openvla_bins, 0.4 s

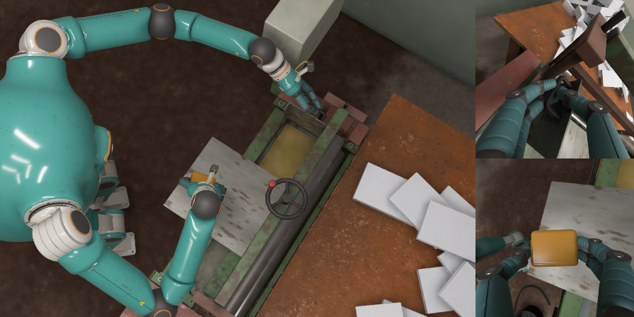R -102 75 1557, -11 -16 98, 94 32 16, 64, tips 0 -42 145, 12 40 147, -12 40 147. L 217 -142 1557, 65 61 46, -5 64 -77, 0, tips 0 9 144, 12 -6 146, -12 0 144. Camera 1592, 5 -30 -95

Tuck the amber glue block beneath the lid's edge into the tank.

141 106 126 111 122 181 100 128 128 128 128 128 128 128 128 128 128 128 128 128 128 128 0 128 128 128 128 128 128 128 128 128
